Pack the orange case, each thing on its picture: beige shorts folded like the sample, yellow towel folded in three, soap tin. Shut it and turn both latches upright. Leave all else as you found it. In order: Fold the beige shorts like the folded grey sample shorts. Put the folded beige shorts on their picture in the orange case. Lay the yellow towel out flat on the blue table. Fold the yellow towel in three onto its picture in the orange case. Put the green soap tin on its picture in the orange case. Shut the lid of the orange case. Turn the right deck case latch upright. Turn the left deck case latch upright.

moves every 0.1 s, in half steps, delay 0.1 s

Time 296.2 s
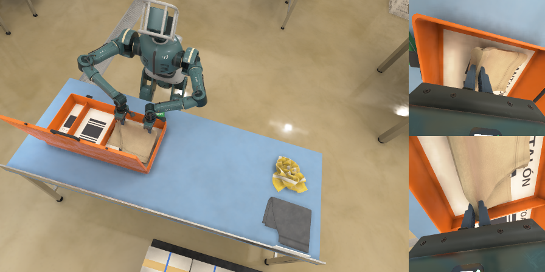C560 R415874474497599488473488404010e363800529 L460874462497599488474488404008e533800481

R507536522508500497500 L505538522508500499500e496516498
R505538520508500497500 L505536520508500497500e494512498
R505538516508500497500 L505538518508502497500
R503538516508500497500 L505540516508500497500
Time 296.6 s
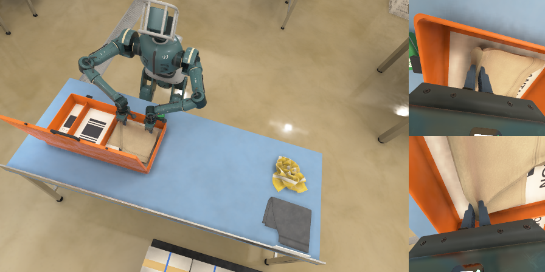C560 R416882478499600494473494404010e363803528 L461882466498600494473494404008e533803481

R503534514506500500500 L505536512506500498500
R503530512504500500500 L503530512506500500500
R503522508504500498500 L503522508504500500500
R502516506 L502516506504500500500
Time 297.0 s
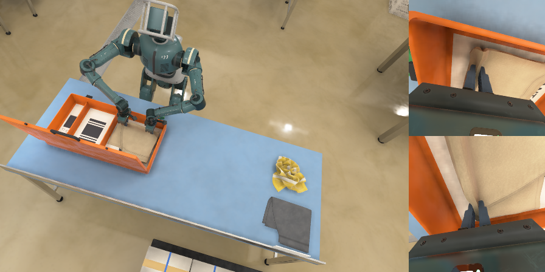C560 R417889481500600499473499404010e364808528 L462889469499600499473499404008e532808480

R502508502502500500500
R500502500
hold
hold
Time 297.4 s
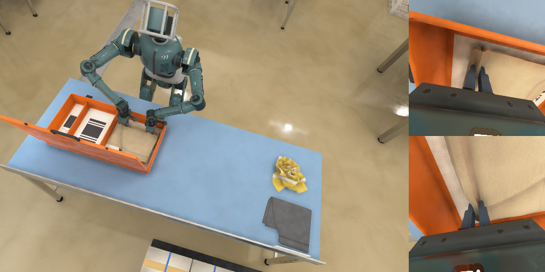C560 R417891482500600500473500404010e364809527 L462891469500600500473500404008e532809480

R500500502500500500510 L500502502500500500510
R502500504500500500513 L500502504500500500515
R502502506 L500502506
R501502508500500500508 L501500508500500500509
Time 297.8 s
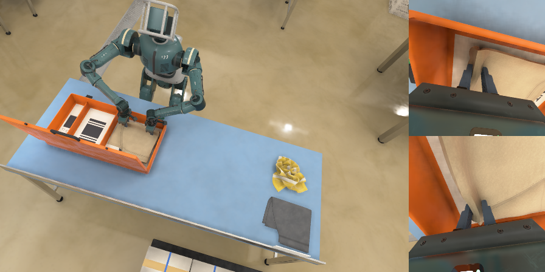C560 R417891482500600500473500404023e364809528 L462891470500600500473500404023e532809480

R501502510 L503502510
R503500510500500500507 L503502510500500500508
R505500510 L503502510
R503500510500500500504 L503500508500500500503
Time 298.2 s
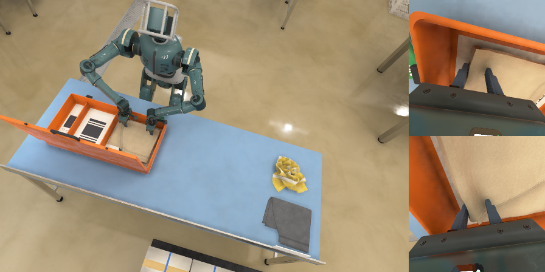C560 R418891484500600500473500404038e364809528 L462891472500600500473500404039e533809480

R503502508 L502500506
R500500506 L500498504
R500492504 L500492504
R500480502 L500480504
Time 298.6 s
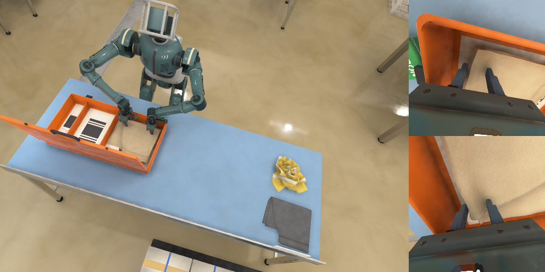C560 R418891486500600500473500404042e363809528 L463891473500600500473500404042e533809481

R502466504 L500466504e504476500
R502456504 L500456504
R500446502 L500446502
R498440498 L500440498
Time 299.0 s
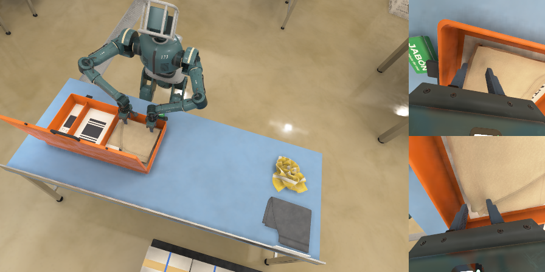C560 R418883486500600500473500404042e362805529 L463883474500600500473500404042e534805481

R498434494 L500436494
R497434492 L497434492
R497434492 L495434490e500464504
R497436490 L497434490
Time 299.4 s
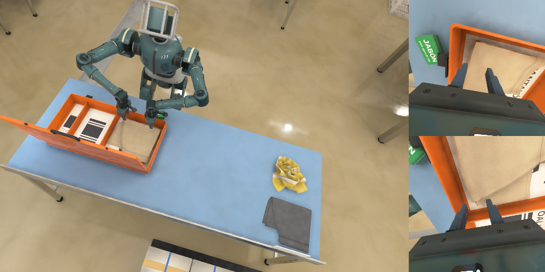C560 R418869485500600500473500404042e361799531 L463869473500600500473500404042e536799481

R497436490 L497434492
R499436490 L497436490
R499442492e506466504 L497442490
R498450494 L497450492
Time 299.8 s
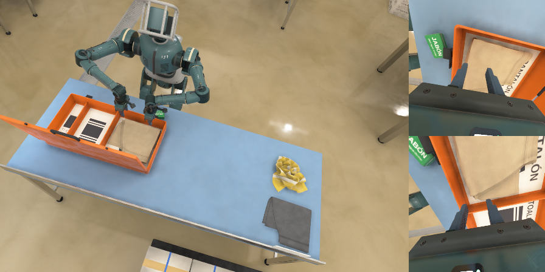C560 R417855483500600500473500404042e361793532 L462855471500600500473500404042e536792482

R498462494 L500462496
R500474496 L500474496
R500486498 L500488498e498488502
hold
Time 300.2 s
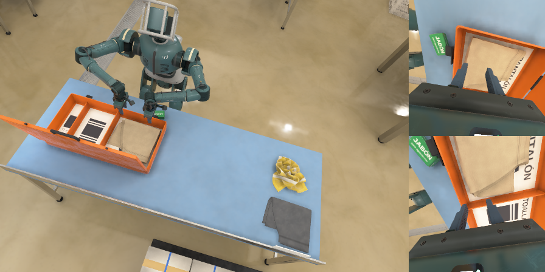C560 R417848483500600500473500404042e362788532 L462847470500600500473500404042e536789483

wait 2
L500500500
hold
B500501500
B500502500
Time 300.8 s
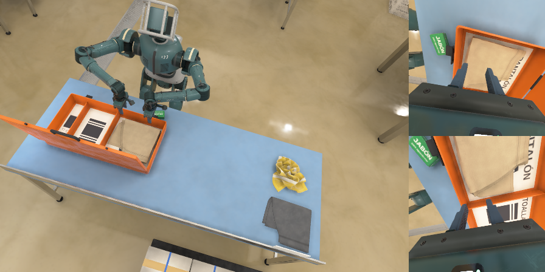C560 R417847482500600500473500404042e362788532 L462847470500600500473500404042e536788483

B500503500
B500505500
B500506500
B500507500
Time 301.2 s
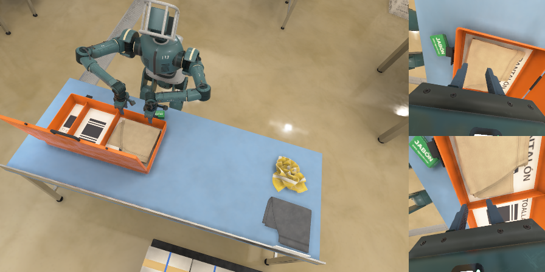C560 R419847482500600500473500404042e363788532 L463847470500600500473500404042e537788483

B500509500
B499510500
B499511500
L500500500 B500512500
